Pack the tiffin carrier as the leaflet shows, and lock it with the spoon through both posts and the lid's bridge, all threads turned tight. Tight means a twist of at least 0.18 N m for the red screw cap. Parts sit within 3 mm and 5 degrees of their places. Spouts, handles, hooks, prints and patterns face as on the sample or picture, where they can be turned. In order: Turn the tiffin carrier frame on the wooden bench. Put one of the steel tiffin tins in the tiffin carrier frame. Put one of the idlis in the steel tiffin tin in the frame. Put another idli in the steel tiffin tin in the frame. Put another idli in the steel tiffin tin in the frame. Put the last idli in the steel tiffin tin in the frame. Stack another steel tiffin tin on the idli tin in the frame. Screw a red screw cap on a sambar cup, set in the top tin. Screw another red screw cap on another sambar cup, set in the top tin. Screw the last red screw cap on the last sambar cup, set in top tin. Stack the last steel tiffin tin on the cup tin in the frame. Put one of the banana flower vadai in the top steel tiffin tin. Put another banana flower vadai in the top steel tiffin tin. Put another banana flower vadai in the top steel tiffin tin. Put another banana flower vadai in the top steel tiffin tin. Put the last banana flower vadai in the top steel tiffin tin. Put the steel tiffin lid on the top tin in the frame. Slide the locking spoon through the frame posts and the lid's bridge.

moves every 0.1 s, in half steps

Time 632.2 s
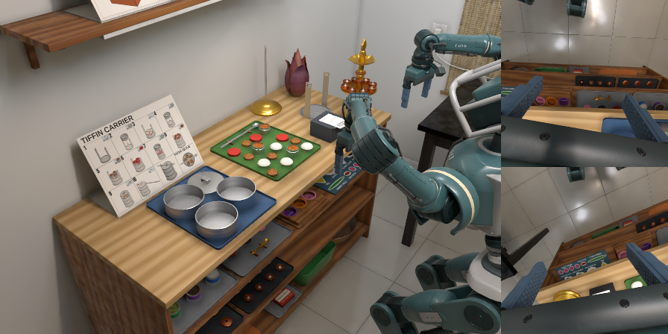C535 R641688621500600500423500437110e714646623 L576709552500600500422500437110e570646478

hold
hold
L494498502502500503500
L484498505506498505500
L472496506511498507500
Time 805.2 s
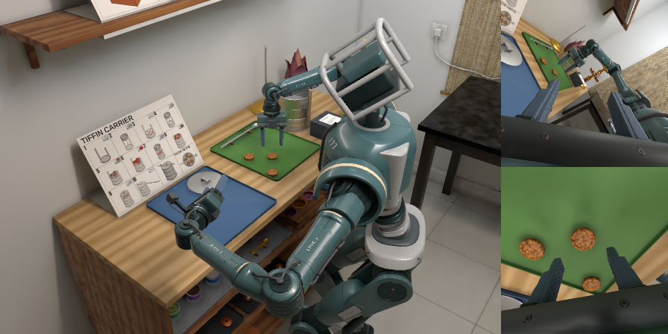C535 R517746644501599486600500505060e588677668 L473699521528499596568429479068e514699420

R500550500
R500550500
R500542500
R500530500
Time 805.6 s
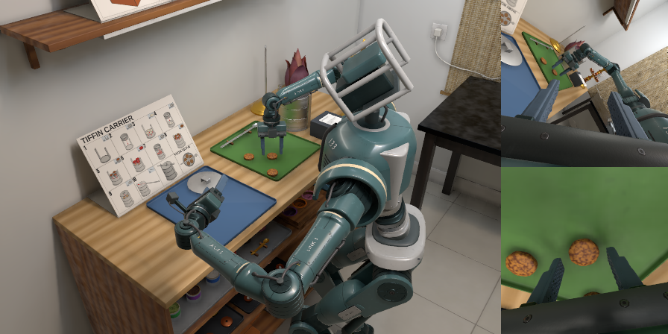C535 R517756644501599486600499505060e585678668 L473699521528499596568429479068e514699420

R500520500
R500516500500502500479
hold
hold
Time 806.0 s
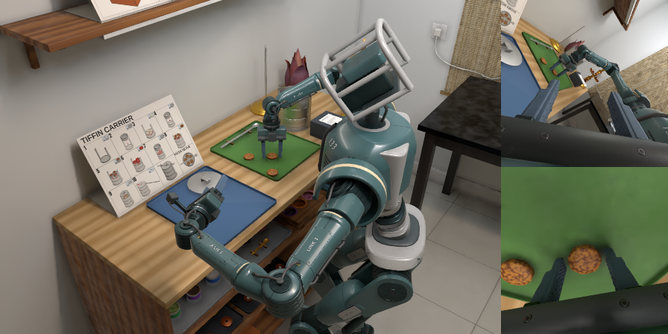C535 R517760644501599486600499504049e584679668 L473699521528499596568429479068e514699420

hold
R500500500
hold
R501496502
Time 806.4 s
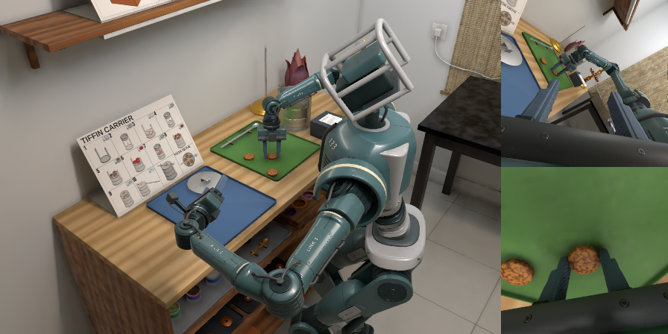C535 R517760644501599486600499504041e584679668 L473699521528499596568429479068e514699420

R501476502
R501452507500504500500
R506430528500516500500
R512418549503528500500
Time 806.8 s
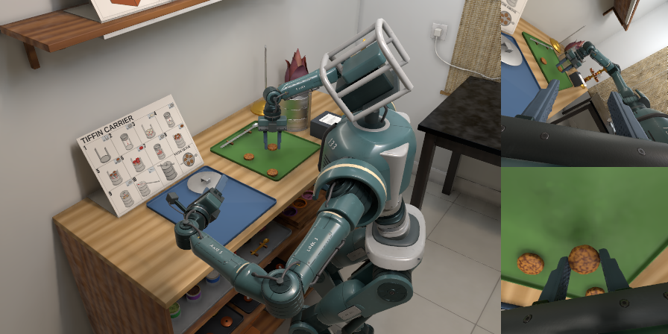C535 R518749648500599486600499496041e588678668 L472699521529499596568429479068e514699420

R520422568504540499500
R521430580503548498500
R522438587502552499500
R523442591502554499500
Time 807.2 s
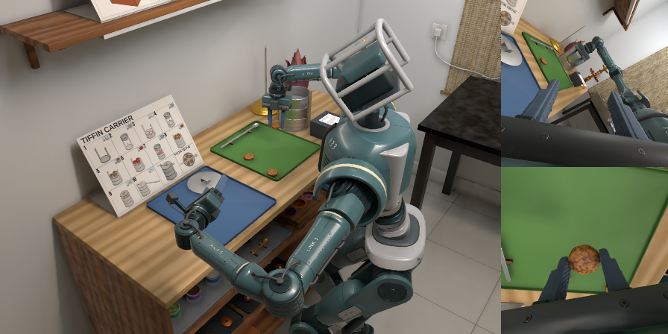C535 R522734665496599489592499461041e598678668 L472699521529499596568429479068e514699420

R525446594502554499500
R526448596503556500500
R526450596501556502500e513492497
R525452594500556500500
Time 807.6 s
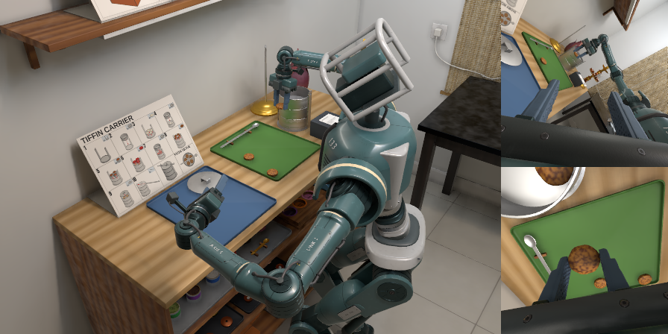C535 R528723686492599492569500427041e603678667 L473699521528499596568429479068e514699420

R525454597500556500500
R525458597500556503500
R524472590500552503500
R520490578500546503500
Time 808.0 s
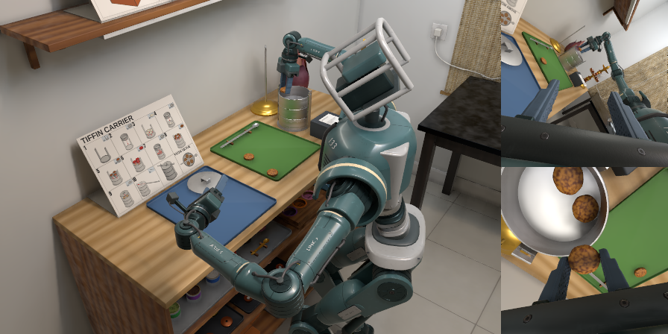C535 R533715705488599495535499406041e602676667 L473699521528499596568429479068e514699420

R513514553500532500500
R505528526500514500500
R502522509
hold
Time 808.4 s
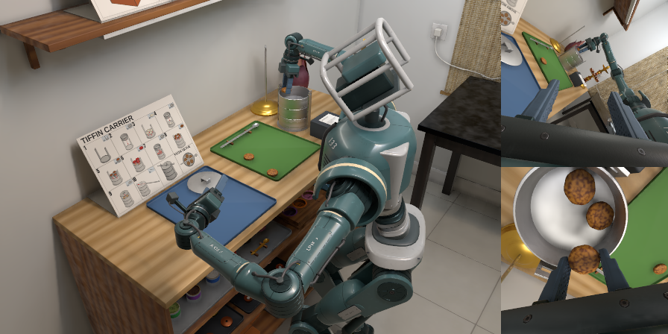C535 R535719711487599496525499403041e600676668 L473699521528499596568429479068e514699420

R499500498503500500500
hold
R500500500500500500500
hold
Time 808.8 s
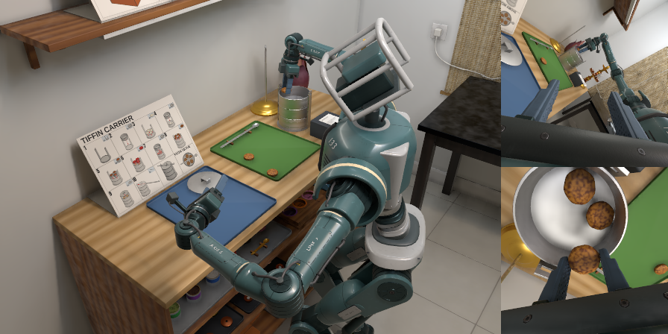C535 R535719711487599497525500403041e601676668 L473699521529499596568429479068e514699420

hold
R500520500
R500540500500498500500
R500552500
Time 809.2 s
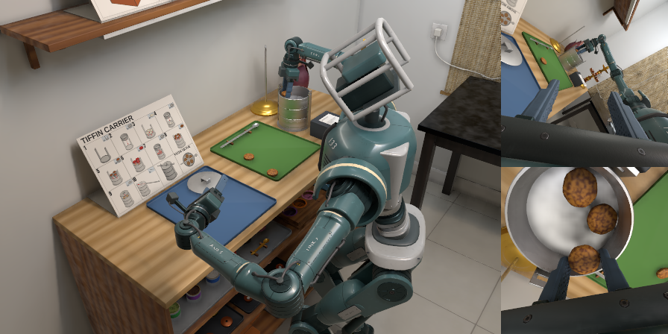C535 R535725711487599496525500403041e601677668 L473699521528499596568429479068e514699420

R500548500500498500500
R500538500
R500526500
R500520500
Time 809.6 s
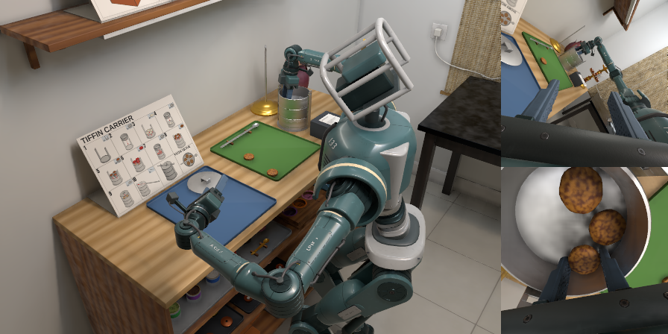C535 R535732711487599496526500403041e601679668 L473699521528499596568429479068e514699420

R500518500500500500507
hold
hold
R499500498
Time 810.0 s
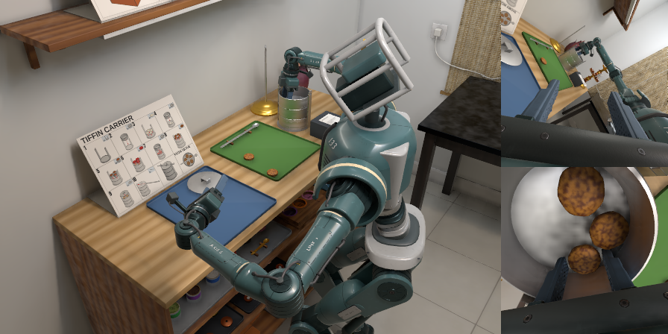C535 R535734711487599496526500403048e601679668 L473699521528499596568429479068e514699420

hold
hold
hold
R501478502
R501452502
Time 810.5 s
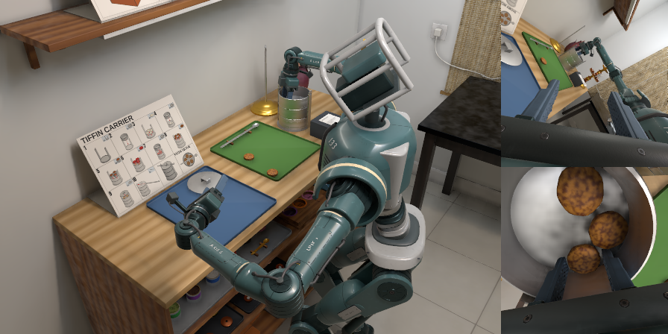C535 R535733711487599496526500403048e601679668 L472699521528499596568429479068e514699420

R500424500
R498412497500498500500e489474499
R489422486500492500500
R482446471502482499512
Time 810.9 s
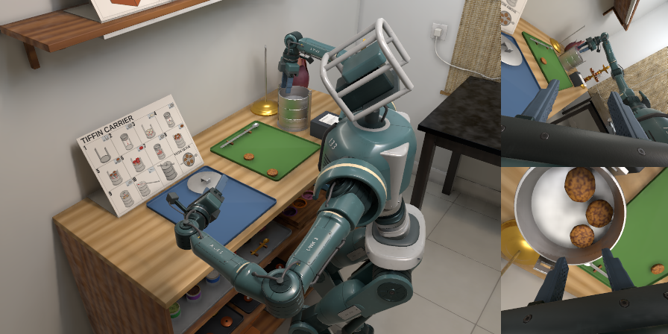C535 R534716710487599496528500404048e600675667 L473699521529499596568429479068e514699420

R469484450502468496500
R457516432502456496500
R452536421500450497500
R450542420502448499500
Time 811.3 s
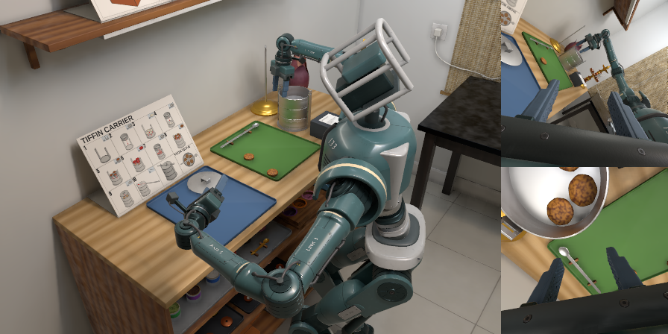C535 R527716698490599495551500414060e597674668 L473699521529499596568429479068e514699420

R450544420502448499500
R449544421499450498500
R448544419499450498500
R449544418499448498500e455490497
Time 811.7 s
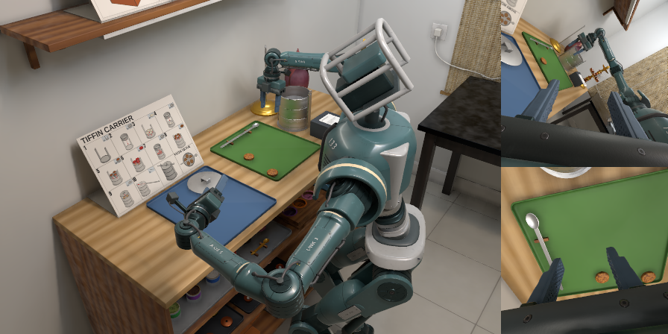C535 R515726679495600492582500443060e590674668 L473699521528500596568429479068e514699420

R451544417497448500500
R450542420498448501500
R450544420498448501500
R450542420496450501500
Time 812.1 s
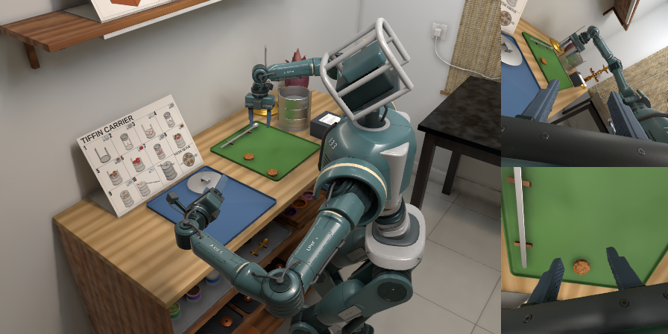C535 R505735664498599490597499474060e579673666 L473699521528500596568429479068e514699420

R450542422496452501500
R455538432497456502500
R466530446497464502500
R479518463498476501500
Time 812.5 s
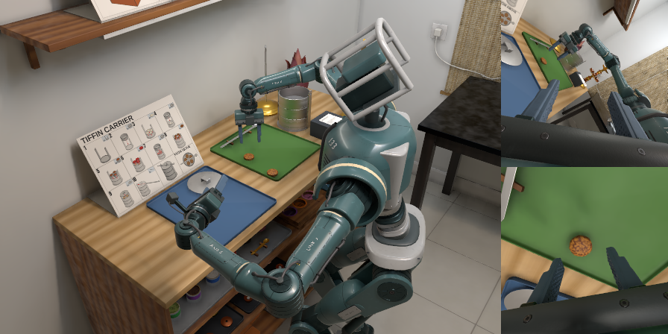C535 R495744647502599487599499511060e566675663 L472699521528499596568429479068e514699420

R489508483e485498494
R496502495498498501500e496496498
Re500496500
R501500502500500500500
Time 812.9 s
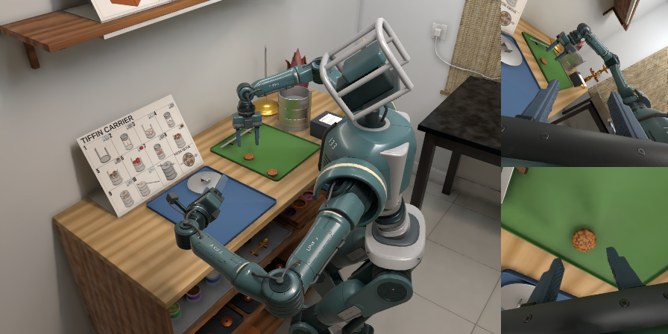C535 R493745645502599486599500516060e564675662 L473699521529499596568429479068e514699420

hold
R500502500
R500516500
R500536500
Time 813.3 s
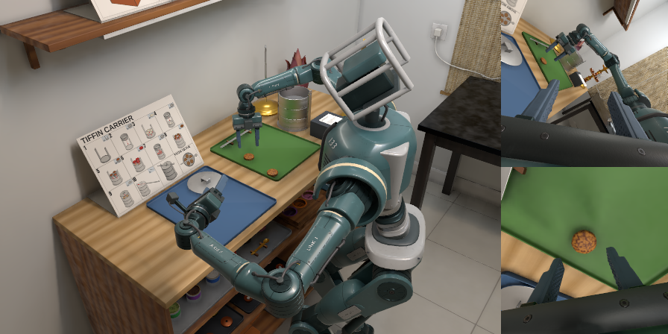C535 R493747645502599487599500516060e564675662 L473699521528499596568429479068e514699420

R500550500
R500554500
R500544500
R500530500
